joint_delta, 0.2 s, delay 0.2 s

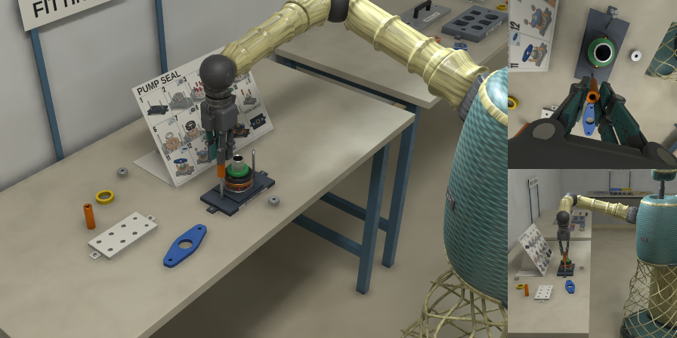R joints 110 49 73 105 102 84 3, 733 -228 167, 0 1 -100, -77 63 0, 18. Torso joints 621. Base. Camera 632 1157 1112, 1 -81 -58, -100 -1 0

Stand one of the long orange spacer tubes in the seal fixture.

R480500485505480473503492 B500500500
